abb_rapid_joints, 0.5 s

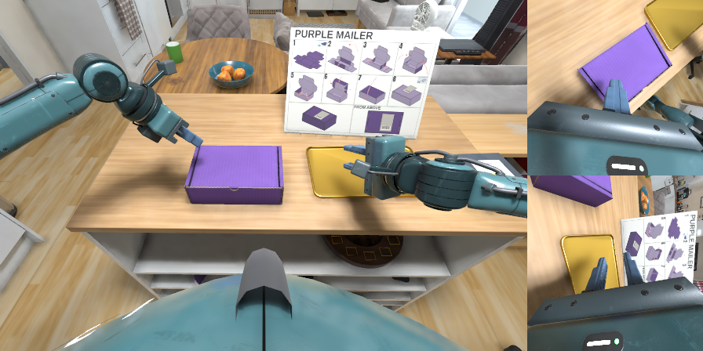R joints 71 68 -95 128 13 -42 -10, 493 -192 990, 80 31 -52, 52 9 85, 30. L joints 67 50 -65 101 84 -67 -1, 524 152 1012, 28 -47 -84, -75 -65 11, 0. Torso joints 441. Base. Head 0 49. Camera 107 0 1366, 66 0 -75, 0 -100 0
T_ROB_R: MoveAbsJ [71.3,67.5,-95.0,128.1,13.1,-42.4,-10.3], vmax, fine, tool0;
T_ROB_R: g_MoveTo 30.0;
T_ROB_L: MoveAbsJ [66.8,49.8,-64.6,101.3,84.0,-67.4,-1.3], vmax, fine, tool0;
T_ROB_L: g_MoveTo 0.0;
Set_torso [441.1];
Set_base [0.0,0.0,0.0];
Set_head [0.1,48.6];

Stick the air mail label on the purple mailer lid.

T_ROB_R: MoveAbsJ [67.8,68.9,-95.2,128.0,3.1,-39.8,-10.1], vmax, fine, tool0;
T_ROB_L: MoveAbsJ [66.1,50.6,-63.8,100.4,85.1,-66.6,-0.3], vmax, fine, tool0;
Set_head [0.2,48.6];
